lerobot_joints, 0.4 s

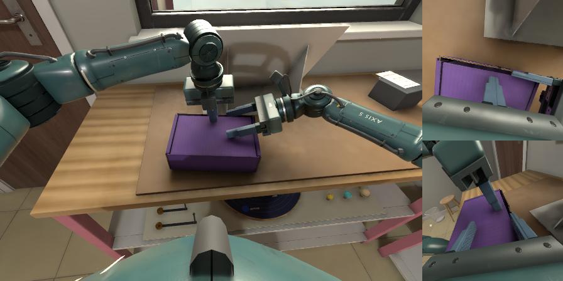R joints 64 46 -71 92 -47 48 -68, 499 -53 95, 4 93 -36, 100 -6 -3, 75. L joints 89 15 -83 85 80 -87 -112, 517 -5 101, 20 -10 -97, -5 -99 10, 0. Torso joints 257. Base. Head 0 46. Camera 110 0 426, 70 0 -72, 0 -100 0
{"right_j1.pos": 63.7, "right_j2.pos": 45.9, "right_j3.pos": -71.3, "right_j4.pos": 92.0, "right_j5.pos": -46.5, "right_j6.pos": 48.0, "right_j7.pos": -68.2, "right_grip.pos": 68, "left_j1.pos": 89.4, "left_j2.pos": 15.0, "left_j3.pos": -83.4, "left_j4.pos": 85.1, "left_j5.pos": 80.1, "left_j6.pos": -86.7, "left_j7.pos": -112.3, "left_grip.pos": 0, "t1.pos": 256.9, "forward.pos": 0.0, "left.pos": 0.0, "turn_left.pos": 0.0, "pan.pos": 0.1, "tilt.pos": 45.7}

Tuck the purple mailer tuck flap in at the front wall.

{"right_j1.pos": 63.8, "right_j2.pos": 45.9, "right_j3.pos": -71.3, "right_j4.pos": 92.0, "right_j5.pos": -46.8, "right_j6.pos": 47.8, "right_j7.pos": -68.6, "right_grip.pos": 68, "left_j1.pos": 88.0, "left_j2.pos": 15.1, "left_j3.pos": -86.1, "left_j4.pos": 84.8, "left_j5.pos": 79.2, "left_j6.pos": -83.5, "left_j7.pos": -112.2, "left_grip.pos": 0, "t1.pos": 255.5, "forward.pos": 0.2, "left.pos": 0.1, "turn_left.pos": 0.0, "pan.pos": 0.3, "tilt.pos": 45.6}
